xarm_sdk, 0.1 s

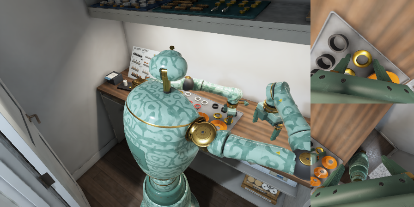R 370 -336 1087, -2 0 -100, -39 -92 1, 110. L 523 -74 859, -1 1 -100, -80 -61 0, 67. Base. Camera -338 -549 1772, 42 66 -63, 79 -60 -10
right.set_servo_cartesian([370.2, -335.7, 1087.2, 179.5, 1.0, -23.0])
right.set_gripper_position(850)
left.set_servo_cartesian([522.6, -74.1, 859.0, 179.9, 0.5, -52.7])
left.set_gripper_position(517)
base.move(0.0, 0.0, 0.0)

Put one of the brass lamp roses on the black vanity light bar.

right.set_servo_cartesian([370.2, -335.5, 1087.2, 179.5, 1.0, -23.0])
left.set_servo_cartesian([521.6, -74.0, 858.4, 179.9, 0.4, -52.7])
left.set_gripper_position(401)
base.move(0.0, -0.2, 0.0)
